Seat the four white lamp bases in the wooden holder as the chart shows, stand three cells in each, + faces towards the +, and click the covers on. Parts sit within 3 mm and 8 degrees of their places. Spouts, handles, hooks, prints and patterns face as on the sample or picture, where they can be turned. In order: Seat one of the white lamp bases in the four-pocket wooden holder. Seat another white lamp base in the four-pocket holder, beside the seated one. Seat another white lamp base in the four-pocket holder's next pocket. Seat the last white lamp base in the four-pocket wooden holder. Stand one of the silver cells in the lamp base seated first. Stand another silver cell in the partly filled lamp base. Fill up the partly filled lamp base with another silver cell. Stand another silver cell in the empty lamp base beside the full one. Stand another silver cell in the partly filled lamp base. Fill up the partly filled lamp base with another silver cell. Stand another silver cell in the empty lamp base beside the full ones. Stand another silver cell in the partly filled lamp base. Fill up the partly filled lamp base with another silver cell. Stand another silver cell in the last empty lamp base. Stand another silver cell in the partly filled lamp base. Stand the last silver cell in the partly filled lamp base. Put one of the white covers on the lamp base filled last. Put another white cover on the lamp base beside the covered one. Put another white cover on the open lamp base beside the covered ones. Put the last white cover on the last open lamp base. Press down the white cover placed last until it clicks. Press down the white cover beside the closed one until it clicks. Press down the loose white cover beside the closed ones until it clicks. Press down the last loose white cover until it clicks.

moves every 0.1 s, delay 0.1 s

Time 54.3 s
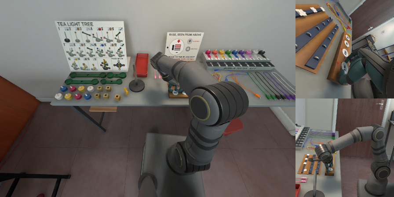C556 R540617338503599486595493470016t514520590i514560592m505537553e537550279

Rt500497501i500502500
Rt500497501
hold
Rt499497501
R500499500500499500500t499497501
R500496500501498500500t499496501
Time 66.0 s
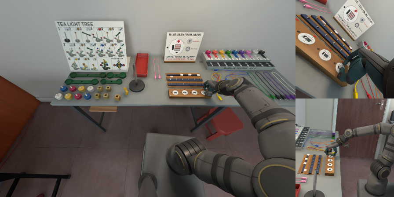C556 R583615339501600509509491599006t515525591i516550591m505538553e553550239

R502499521499537501500m500500505
R502502524499540501500t500501500m500500505
R502503524500542502500m500499503
R502503525500542502500m500499503
R502502525500543501500m500500502
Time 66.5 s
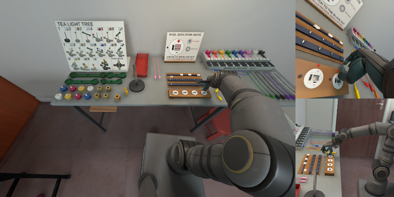C556 R584614346504600505553493585004t514528590i515552591m505537560e542546251

R502502526500543501500
R503501525500544500500
R503501525500544500500
R502501524500543500500
R502501523500541500500
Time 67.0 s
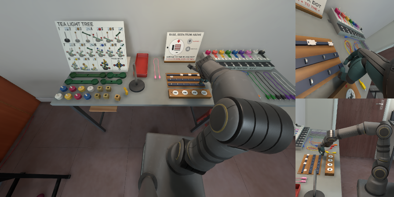C556 R585615356504600502591496541004t514528591i515552591m505536562e543547268

R502501519500534500500
R502501515500526500500
R501501509500517500500
hold
hold
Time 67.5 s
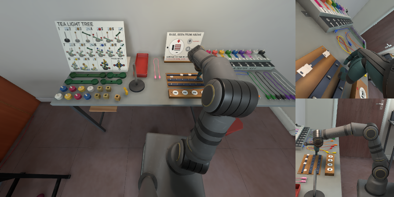C556 R586615363504600500600496499004t514528591i515552591m505536562e546552285

hold
hold
R500502503
R500505506e497503507
R500508508499500501500
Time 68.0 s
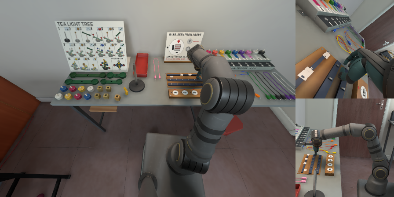C556 R586616363504600500600496495004t514528591i515552591m505536562e547553286

R500509507
R501508505
R501507502500500500500
R500505501
hold
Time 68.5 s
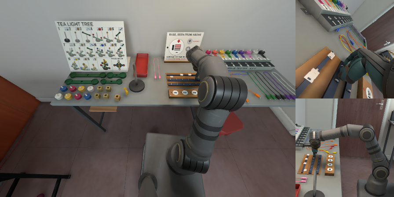C556 R586619366503600499600497495004t514528591i515552591m505536562e546554289

hold
hold
Rt500504500i500495500
hold
Rt500504500
Rt500503500i500495500
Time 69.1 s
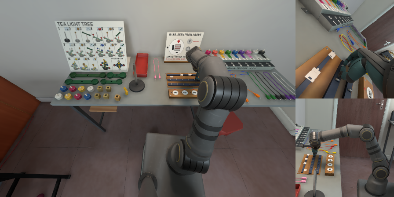C556 R586619366504600499600496495000t514531590i515548592m505536562e546554289

Rt500503500
Rt500503500i500496500
Rt500500499i500499499
Rt501503497i501497497m500500498
Rm500500497
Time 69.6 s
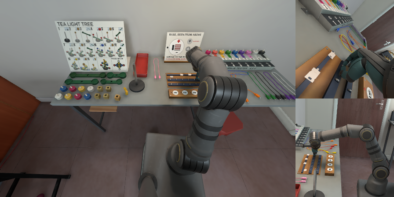C556 R586619366504600499600496495000t514532591i516545592m506536562e546554289

Rt501504498i501496498
Rm500500497
hold
Rm500500497
hold
hold
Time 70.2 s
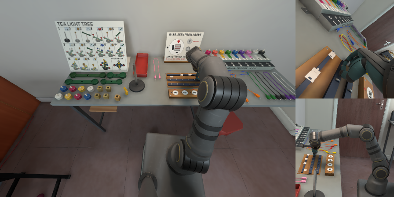C556 R586619366504600499600496495000t515533590i516545591m506537557e546554289

R501497500m500500498
R501492500
R501485497500496500500
R500480494501490500500m500501498
R501483486501479499500
R501488480501469499500
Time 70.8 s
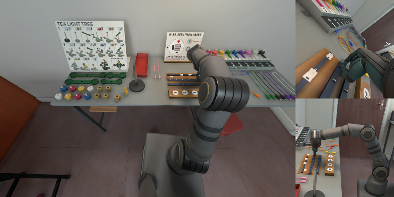C556 R586616365504600499600496499000t515533590i516545591m506537554e546553287

R502494475501462499500
R501497473501458499500
R501499472502457498500
R501500472502457498500
R501501472502457499500
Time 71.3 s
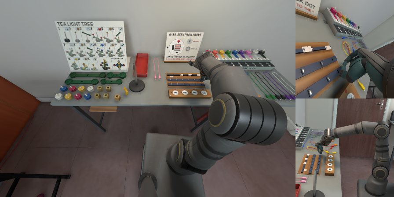C556 R586613356504600503589495546000t515533590i516545591m506538553e543547267

R502500473502457499500
R502499473502456498500
R503499474503456498500
R503499474503457498500
R502500476502459498500e532509466
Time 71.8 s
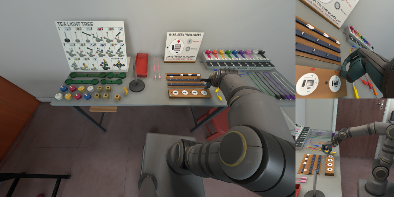C556 R586613345503600508548492587000t515533590i516545591m506538553e542546250

R501500480502466498500e530510473
R501502486501475499500
R501502491500485500500
R501501496
hold
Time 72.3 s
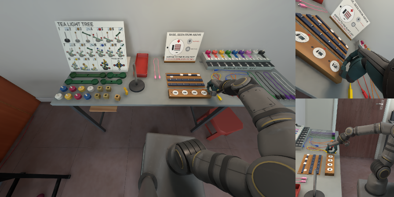C556 R586613338501599511508489599000t515533590i516545591m506538553e552550240

hold
hold
hold
R499500500
R497502500
R495503500
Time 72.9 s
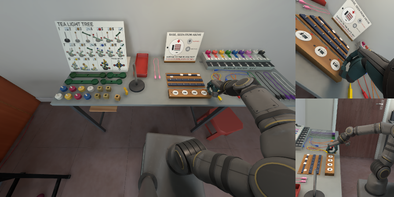C556 R586613337500599511505489599000t515533590i516545591m506538553e553550239

R494504500
R494504500
R495505500
R495505500
R496505500
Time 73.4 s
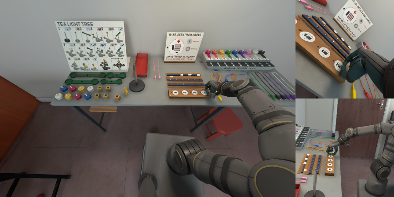C556 R584615337500599511505489599000t515533590i516545591m506538553e552550239

R497505501
R499504502
R500503502
R500502502
hold
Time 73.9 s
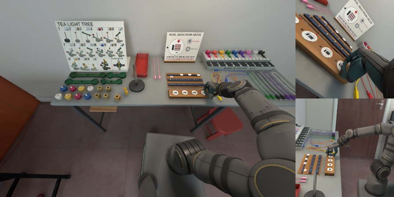C556 R583616337500599511505489599000t515533590i516545591m506538553e552550239

R500501501500501500500
hold
hold
hold
Rt500503499i500497498
Rt500501500i500499500
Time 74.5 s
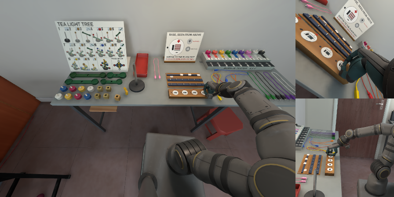C556 R583617338501599511506489599000t515533590i516545591m506538553e552550239

Rt500499500i500501500
Rt500498500i500501500
Rt500497500i500502500
Rt500497500i500503499
Rt500497501i500503500
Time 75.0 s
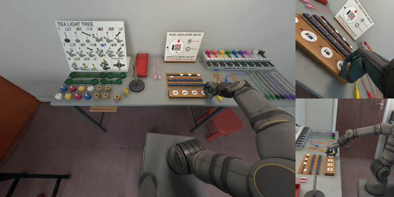C556 R583617338501599511506489599000t515532589i516546592m506538553e552550239

Rt500497501
R500500501t500497501
R500498501
R500495501500501500500t501496501
R500492503500506500500
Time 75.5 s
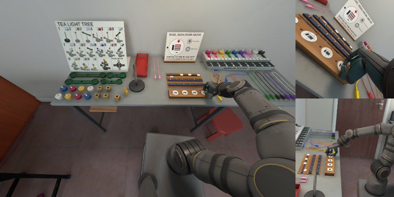C556 R583617338500599511506489599002t515529590i516549591m506538553e552550239

R499491505500513500500t500499500i500502500m500499503
R496493509499524500500t499501500i499502500m500499506
R494497512499532501500m500499506
R493500514499538501500m500500505
R493502515499541502500m500500504
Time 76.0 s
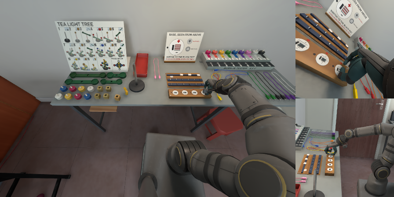C556 R582614340503600510527490596004t515527590i515551591m506536558e545548241

R492503516499542502500m500500502
R492503517499543502500m500500502
R493502517499543502500
R493501517500543501500
R493501516500543501500
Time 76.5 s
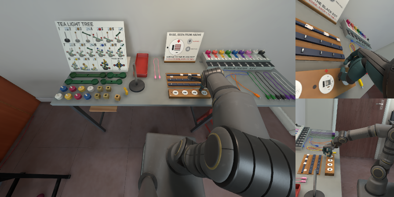C556 R580615345504600504574494567004t514527590i515551592m506536562e535546253

R493500516500543501500
R494501516500542501500
R494501515499540501500
R495501512499532500500
R496501508499524500500
